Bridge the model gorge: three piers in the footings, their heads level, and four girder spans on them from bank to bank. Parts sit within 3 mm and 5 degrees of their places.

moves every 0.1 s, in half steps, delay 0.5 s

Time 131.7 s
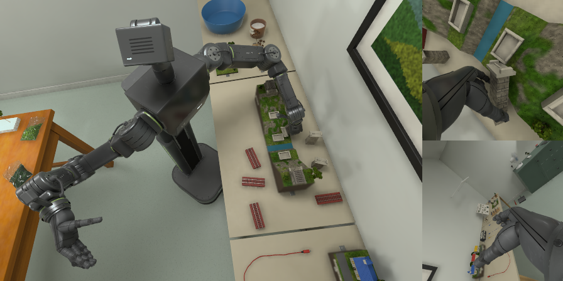C564 R417628243599510487485522404080t513490603i518589604m503590605r489590602l476588586e351681305 L587765391522574563487438577049t513502605i513419605m505463563r492466555l482467550e547684439

hold
hold
L500502502t500497499i500506500
L502504502
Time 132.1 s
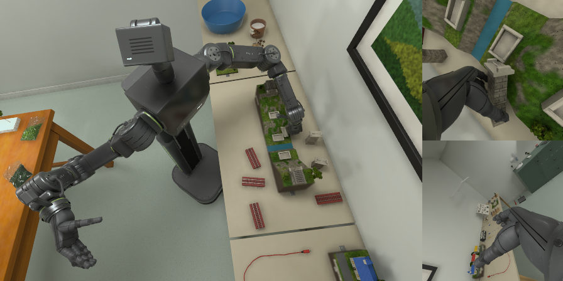C564 R417628243599510487485522404080t513490603i518589604m503590605r489590602l476588586e351681305 L588767392522574563487438577049t513502605i513419605m505463563r492466555l482467550e547684439

Lt500496500i500505500
Lt500494500i500506500
Lt500494500i500506500
Li500505500
Lt500496500i500505500
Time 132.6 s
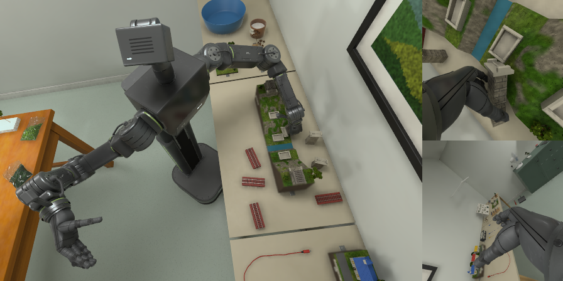C564 R417628243599510487485522404080t513490603i518589604m503590605r489590602l476588586e351681305 L588767392522575563487439578047t513501605i513421605m505463563r492466555l482467550e547684440

Lt500496500i500505500
Lt500496500i500505500
Lt500496500i500505500
Lt500496500i500499500
